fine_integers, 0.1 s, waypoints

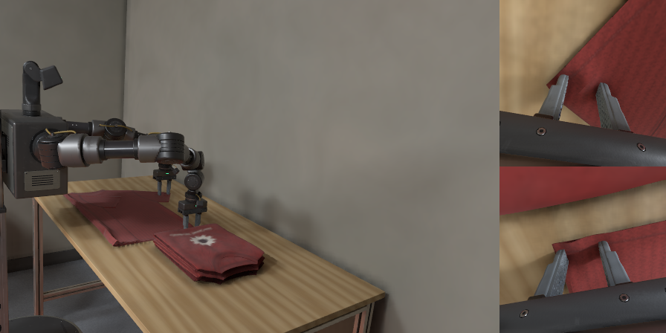R 568 -348 15, 1 0 -100, -100 1 -1, 41. L 698 151 14, 1 0 -100, -100 1 -1, 38. Base. Camera -320 -1766 665, 62 75 -22, 78 -61 10
56756,-34758,1456,-22118,22271,-78,4122,69847,15053,1446,-22099,22217,-77,3808,0,0,0

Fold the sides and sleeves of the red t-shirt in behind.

56616,-34638,1056,-22172,22294,51,3362,69689,15177,1046,-22132,22270,20,2994,0,-2,-2
